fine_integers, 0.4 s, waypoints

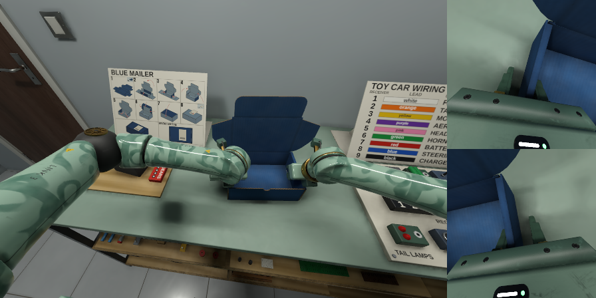R 551 -196 824, 48 6 -87, 14 -99 1, 32. L 512 52 823, 45 12 -89, 19 -98 -3, 33. Base. Head 8 46. Camera 166 12 1319, 69 10 -71, 14 -99 0
55066,-19553,82387,-30096,-2187,-7799,3150,51211,5236,82268,-29664,-2701,-7254,3285,0,0,0,1427,7978

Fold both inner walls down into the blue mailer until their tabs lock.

55069,-18767,83244,-30056,-2213,-8258,3084,51653,4464,83077,-29394,-2642,-7732,3285,1,-1,-2,1424,7978
